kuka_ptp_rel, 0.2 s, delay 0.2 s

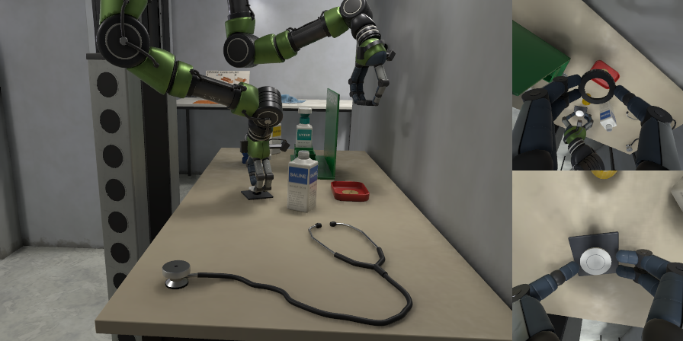R joints -37 -15 87 42 -76 79, 245 -11 19, 0 0 -100, 59 -81 0, 47, tips 0 -33 129, 12 31 130, -12 31 131. L joints -3 0 113 26 -82 142, 500 150 253, 0 0 -100, 71 -71 0, 46, tips 0 32 145, 12 -31 147, -12 -31 146. Torso joints 811. Base. Camera 578 -1013 344, -31 92 -25, 95 32 1

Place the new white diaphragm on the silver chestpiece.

R: GRIP(39.3)
R: SET_thumb({thumb_x 0.0, thumb_y 4.2, thumb_z 0.0})
R: SET_index({index_x 0.0, index_y -4.3, index_z 0.1})
R: SET_middle({middle_x 0.0, middle_y -4.7, middle_z 0.0})
L: GRIP(30.6)
